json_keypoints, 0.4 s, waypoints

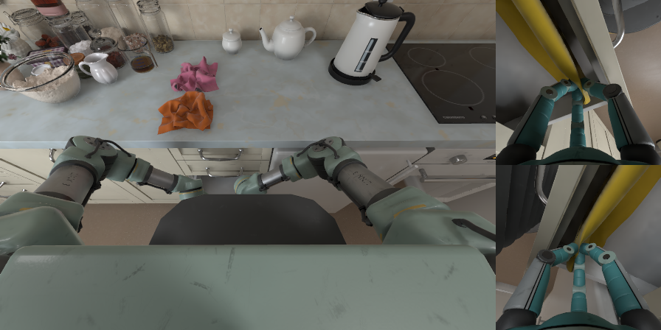R 332 1 567, 0 0 -100, 100 0 0, 0, tips 0 -8 148, 6 5 149, -4 5 148. L 332 194 567, 0 0 -100, -100 0 0, 0, tips 0 10 148, 5 -6 148, -5 -5 147. Base. Head 0 60. Camera 92 1 1384, 50 0 -87, 0 -100 0
{"right": {"points": [331.1, 1.1, 686.7, 321.7, 0.6, 566.6, 341.7, 0.6, 566.7], "thumb": [0.0, -8.2, 147.9], "index": [6.4, 5.0, 149.1], "middle": [-4.1, 5.0, 148.3]}, "left": {"points": [331.3, 194.1, 686.8, 321.7, 193.7, 566.8, 341.7, 193.8, 566.9], "thumb": [0.0, 9.8, 147.6], "index": [4.5, -5.6, 147.6], "middle": [-4.7, -5.1, 147.0]}, "base": [0.0, 0.0, 0.000], "head": [-0.002, 1.046]}

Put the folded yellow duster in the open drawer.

{"right": {"points": [356.5, 0.0, 673.6, 317.0, 0.3, 553.7, 395.5, 0.6, 553.6], "thumb": [0.0, 28.1, 119.3], "index": [-36.2, -20.9, 101.4], "middle": [36.5, -20.8, 101.7]}, "left": {"points": [355.9, 194.5, 674.3, 320.0, 194.1, 554.1, 392.7, 194.2, 554.4], "thumb": [0.0, -26.3, 119.8], "index": [-34.2, 19.6, 103.1], "middle": [32.9, 18.8, 104.6]}, "base": [-0.1, 0.0, 0.000]}
